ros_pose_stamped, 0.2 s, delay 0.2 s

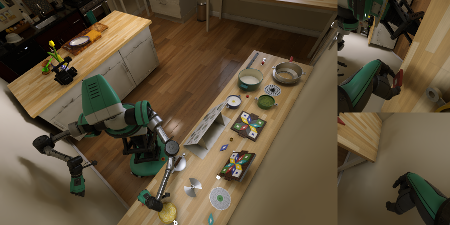R 475 -229 246, 12 -43 -89, 97 26 0, 28, tips 15 17 124, 15 77 125, 6 44 74, -10 40 66, -21 39 60. L 547 120 60, 21 -39 -90, 86 51 -1, 16, tips 15 -25 124, 15 -69 126, 6 -44 65, -10 -41 58, -21 -41 52. Base. Camera 692 497 1260, -56 -11 -82, 8 98 -19
right_pose: {position: {x: 0.4753, y: -0.2285, z: 0.2462}, orientation: {x: 0.593, y: 0.772, z: -0.140, w: 0.183}}
right_gripper: {position: 0.0284}
right_thumb: {thumb_x: 0.0150, thumb_y: 0.0167, thumb_z: 0.1244}
right_index: {index_x: 0.0152, index_y: 0.0768, index_z: 0.1254}
right_middle: {middle_x: 0.0064, middle_y: 0.0435, middle_z: 0.0742}
right_ring: {ring_x: -0.0099, ring_y: 0.0404, ring_z: 0.0664}
right_little: {little_x: -0.0215, little_y: 0.0393, little_z: 0.0596}
left_pose: {position: {x: 0.5471, y: 0.1204, z: 0.0597}, orientation: {x: 0.483, y: 0.846, z: -0.117, w: 0.194}}
left_gripper: {position: 0.0163}
left_thumb: {thumb_x: 0.0149, thumb_y: -0.0248, thumb_z: 0.1244}
left_index: {index_x: 0.0154, index_y: -0.0686, index_z: 0.1256}
left_middle: {middle_x: 0.0064, middle_y: -0.0436, middle_z: 0.0649}
left_ring: {ring_x: -0.0095, ring_y: -0.0406, ring_z: 0.0578}
left_little: {little_x: -0.0214, little_y: -0.0405, little_z: 0.0525}
base: {forward: 0.0000, left: 0.0000, turn_left: 0.000}

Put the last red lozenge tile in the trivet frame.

right_pose: {position: {x: 0.4750, y: -0.2283, z: 0.2464}, orientation: {x: 0.593, y: 0.772, z: -0.140, w: 0.183}}
right_gripper: {position: 0.0285}
right_thumb: {thumb_x: 0.0147, thumb_y: 0.0165, thumb_z: 0.1243}
right_index: {index_x: 0.0152, index_y: 0.0774, index_z: 0.1254}
right_middle: {middle_x: 0.0064, middle_y: 0.0443, middle_z: 0.0743}
right_ring: {ring_x: -0.0099, ring_y: 0.0399, ring_z: 0.0662}
right_little: {little_x: -0.0213, little_y: 0.0392, little_z: 0.0600}
left_pose: {position: {x: 0.5559, y: 0.1488, z: 0.1324}, orientation: {x: 0.357, y: 0.907, z: -0.098, w: 0.201}}
left_gripper: {position: 0.0014}
left_thumb: {thumb_x: 0.0159, thumb_y: -0.0391, thumb_z: 0.1212}
left_index: {index_x: 0.0171, index_y: -0.0545, index_z: 0.1222}
left_middle: {middle_x: 0.0064, middle_y: -0.0446, middle_z: 0.0625}
left_ring: {ring_x: -0.0105, ring_y: -0.0418, ring_z: 0.0566}
left_little: {little_x: -0.0211, little_y: -0.0408, little_z: 0.0520}
